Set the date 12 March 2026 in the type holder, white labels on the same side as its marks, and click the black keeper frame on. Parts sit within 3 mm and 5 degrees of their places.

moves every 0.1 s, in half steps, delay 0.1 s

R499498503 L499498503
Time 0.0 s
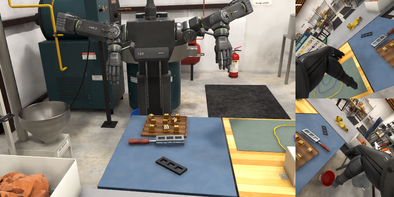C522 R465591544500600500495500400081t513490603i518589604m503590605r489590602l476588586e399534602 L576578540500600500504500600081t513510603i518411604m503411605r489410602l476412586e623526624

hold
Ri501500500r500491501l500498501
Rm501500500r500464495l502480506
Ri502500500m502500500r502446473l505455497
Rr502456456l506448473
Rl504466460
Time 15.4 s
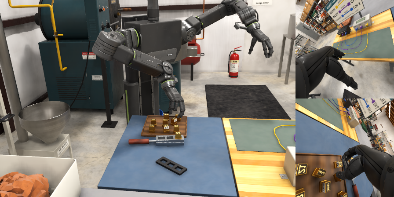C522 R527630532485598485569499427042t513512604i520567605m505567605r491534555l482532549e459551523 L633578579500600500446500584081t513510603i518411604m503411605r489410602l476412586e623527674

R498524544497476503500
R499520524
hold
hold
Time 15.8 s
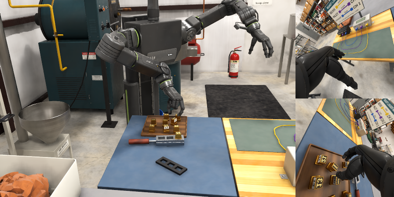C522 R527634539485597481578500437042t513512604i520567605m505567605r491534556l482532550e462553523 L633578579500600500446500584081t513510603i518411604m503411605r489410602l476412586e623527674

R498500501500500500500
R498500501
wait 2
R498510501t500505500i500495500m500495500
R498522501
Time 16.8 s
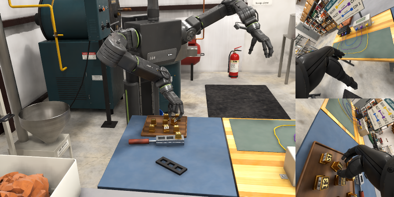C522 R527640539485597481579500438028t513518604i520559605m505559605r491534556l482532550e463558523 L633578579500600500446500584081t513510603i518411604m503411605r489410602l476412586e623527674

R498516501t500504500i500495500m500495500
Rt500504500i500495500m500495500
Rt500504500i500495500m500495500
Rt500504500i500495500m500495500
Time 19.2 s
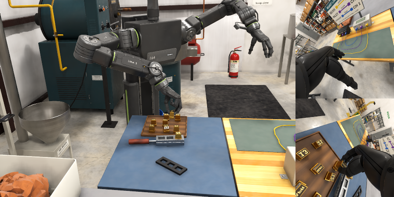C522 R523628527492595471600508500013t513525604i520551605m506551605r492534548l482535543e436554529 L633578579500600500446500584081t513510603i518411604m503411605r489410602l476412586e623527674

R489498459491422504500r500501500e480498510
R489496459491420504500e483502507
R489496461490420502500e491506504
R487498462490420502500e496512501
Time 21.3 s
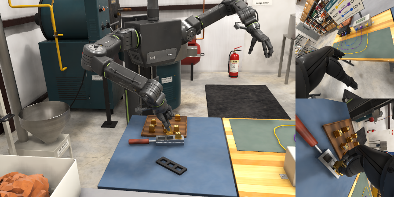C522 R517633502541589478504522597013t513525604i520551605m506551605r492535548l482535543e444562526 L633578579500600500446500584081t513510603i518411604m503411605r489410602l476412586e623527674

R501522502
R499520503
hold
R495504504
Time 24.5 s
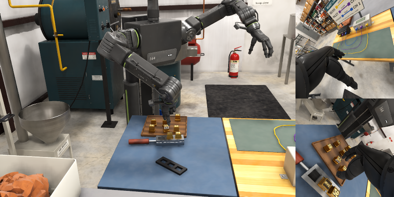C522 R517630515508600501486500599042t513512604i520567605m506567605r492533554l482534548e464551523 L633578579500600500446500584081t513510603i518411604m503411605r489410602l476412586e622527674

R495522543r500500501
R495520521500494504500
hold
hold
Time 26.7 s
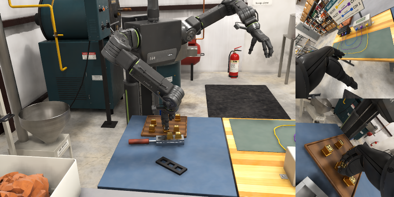C522 R516642523500600500486500599015t513523605i520551606m506550606r492533555l482533550e468555523 L633578579500600500446500584081t513510603i518411604m503411605r489410602l476412586e622527674

Rt501516495i499492497m500494497
Ri498491497m500493497l501500498
R499496503r500500498l501500498
R499488503r500500498
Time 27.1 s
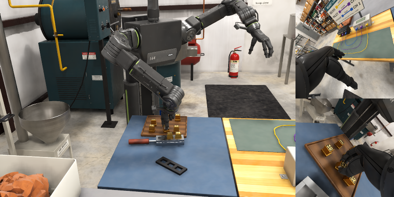C522 R516642523500600500486500599013t513524604i520550605m505551605r492533553l482533548e468555523 L633578579500600500446500584081t513510603i518411604m503411605r489410602l476412586e622527674

R499474503r500500498l500500498
R498450501
R498432501500504500500r500500498l500500498e482462503
R498430494498520501500e474460504
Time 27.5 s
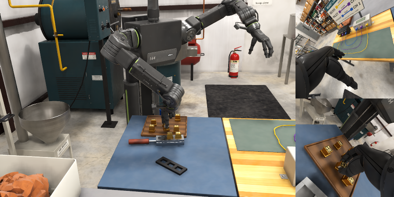C522 R516639523500600500486500599013t512524604i520550606m506550605r492533551l483533546e467553523 L633578579500600500446500584081t513510603i518411604m503411605r489410602l476412586e622527675

R495442487497540503500e458478503
R493462481497558503500r500501499l500501499e446494504
R491476478497570503500e433514505
R491486478498576505500e434518506
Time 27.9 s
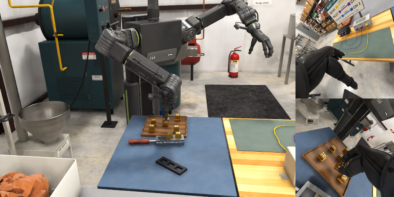C522 R516630521498600498506502600013t512524604i520550606m506550605r492534549l482533544e458549524 L633578579500600500446500584081t513510603i518411604m503411605r489410602l476412586e623527674

R490490480496578506500t502515495r499501499l500501499e435522508
R492492479496580506500e433526511
R493494481498580505500e438526511
R495494481498580505500
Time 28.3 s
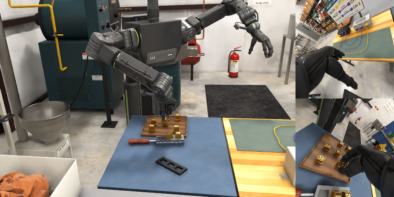C522 R515628518494600498546505588013t513524604i520550606m506550605r491535548l482535543e447553525 L633578579500600500446500584081t513510603i518411604m503411605r489410602l476412586e623527674

R493496481498578507500t502515496r500501499
R493498481500578506500
R493498483500578506500e458506514
R495498482502580506500e459502516
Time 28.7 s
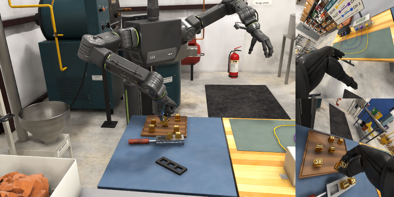C522 R514628514490599501579507561013t513524604i520550606m506550605r491535547l482535543e440553528 L633578579500600500446500584081t513510603i518411604m503411605r489410602l476412586e623526674

R493498483502580506500
R493498483502580506500e463498516
R493496483502578506500e467498515
R495496482504578505500e469504514
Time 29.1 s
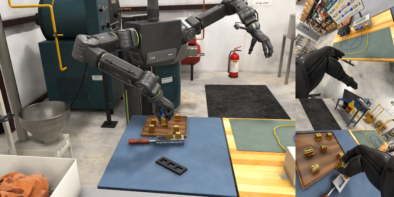C522 R513628512488599507597510523013t513524604i520550606m506550605r492536547l482535543e434553530 L633578579500600500446500584081t513510603i518411604m503411605r489410602l476412586e622527674

R495496481504578505500e473502513
R493498483506578504500e475508512
R493498481505580502500e480506510
R493498481505580502500
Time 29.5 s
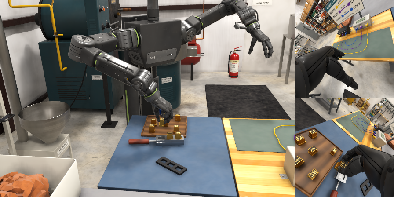C522 R512628509489598514597513482013t513524604i520550606m506550605r492536547l482535543e430554532 L633578579500600500446500584081t513510603i518411604m503411605r489410602l476412586e623526674

R493498481505580502500
R493498481505580502500
R493498481507580502500
R493500481506580500500
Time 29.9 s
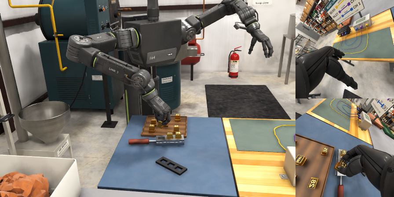C522 R511628506494598520584516448013t513524604i520550606m506550605r492536547l482535543e428554533 L633578579500600500446500584081t513510603i518411604m503411605r489410602l476412586e623526674

R493500481506580500500
R490502480506580500500
R490502480506580498500e510500494
R490504480506580498500e516500492
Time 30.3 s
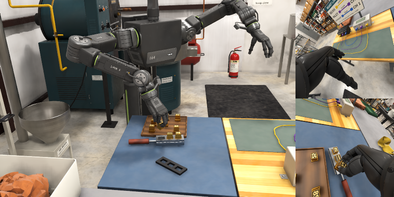C522 R510628503505597524550519416013t513524604i520550606m506550605r492536547l482535543e428555533 L633578579500600500446500584081t513510603i518411604m503411605r489410602l476412586e623526674

R490508480505578496500e522500489
R491514482505572496500
R492520484505562496500
R494522490504542499500
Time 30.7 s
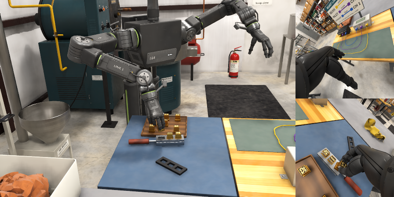C522 R509630500515596524517521404013t513524604i520550606m506550605r492536547l482535543e430555532 L633578579500600500446500584081t513510603i518411604m503411605r489410602l476412586e623527674

R496518495
hold
hold
hold
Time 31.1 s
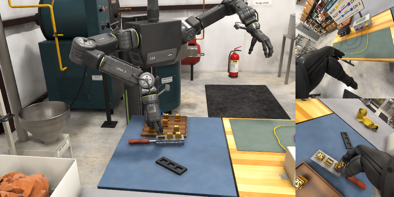C522 R509633498520596522500523403013t513524604i520550606m506550605r492536547l482535543e432556531 L633578579500600500446500584081t513510603i518411604m503411605r489410602l476412586e622527674

hold
R498512501500502496500
R498522501501502491500
R498526501
R498522501
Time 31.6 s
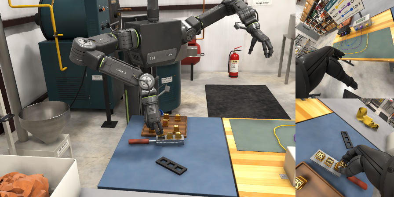C522 R509635498521595522499523403013t513524604i520550606m506550605r492536547l482535543e432557531 L633578579500600500446500584081t513510603i518411604m503411605r489410602l476412586e622527674

hold
R497506499
R496502500498500501500
R496500500495500504500
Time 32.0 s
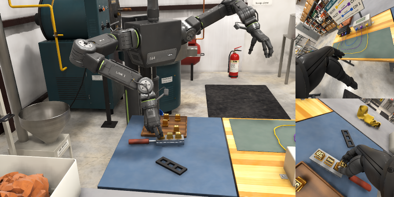C522 R509637498524595522500523403013t513524604i520550606m506550605r492536547l482535543e432558531 L633578579500600500446500584081t513510603i518411604m503411605r489410602l476412586e622527674

R499500503485500512500
R503500507476500520500
R506502510468500528500
R509504512467500530500
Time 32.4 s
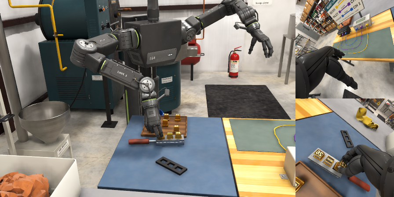C522 R508638498519597517499517402013t513524605i520550606m506550605r492536547l482535543e433558530 L633578579500600500446500584081t513510603i518411604m503411605r489410602l476412586e622527674

R508506510473500523500
R505510507482500515500e535500486
R501512504
R499510503
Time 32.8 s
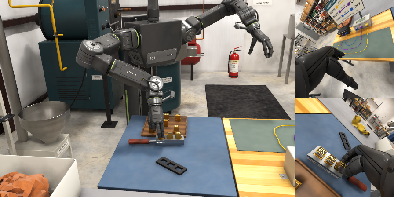C522 R509639499506600502497502400013t513524605i520549606m506550605r492536547l482535543e440559527 L633578579500600500446500584081t513510603i518411604m503411605r489410602l476412586e622527674

R498508501
hold
R498504501
hold
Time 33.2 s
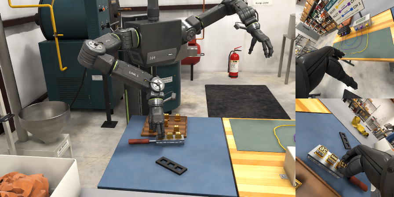C522 R510640499504600500497500400013t513524605i520549606m506550605r492536547l482535543e442559527 L633578579500600500446500584081t513510603i518411604m503411605r489410602l476412586e623526674

hold
Rt501508498i500496499m500497499
R496502501t501500500i500499500m500499500
R496500501t500499500i500501500m500501500
R498498501t500499500i499502500m500502500
R498484501t500498500i500503500m500503500
R499468498500502500500t500498500i500503500m500503500
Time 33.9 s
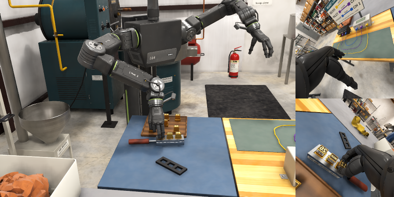C522 R509640499504600500497500400017t514521605i520551606m506551605r492536547l482535543e441559527 L633578579500600500446500584081t513510603i518411604m503411605r489410602l476412586e623526674

R501452487500506500500t499492500i500510500m500509500r500500502l500500502
R506444470500514500500t499488499i500515499m500514500r500499503l500499503
R510452436501530502500t499485499i500518499m500518500r500499506l500498505
R515468406501548502500t500483500i500518500m500519500r500499505e564488482
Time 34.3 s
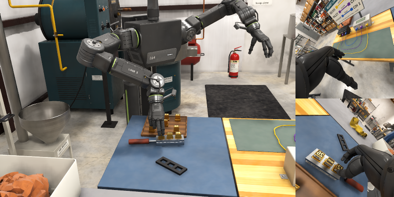C522 R510633496504600500493500400038t513513604i520563605m506562605r492535549l482534545e442556527 L633578579500600500446500584081t513510603i518411604m503411605r489410602l476412586e623526674

R519484388501562504500t500489500i500513500l500500503e592494477
R521492378500570504500t500495500i500507500l501500501e616492479
R521496376500574504500r500500502l501500501e633498483
R521500376500574504500e646512490
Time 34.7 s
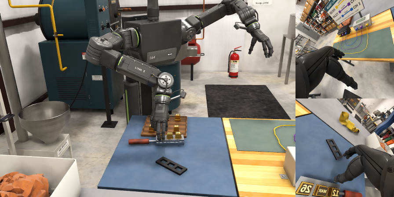C522 R512631482502600501467501406065t512500604i520578605m506578605r492534553l482533549e452555524 L633578579500600500446500584081t513510603i518411604m503411605r489410602l476412586e623526674

R520510385499566503500l500500501e650530500
R518526403499552503500l500500501e642548511
R513540435496534501500
R506548466
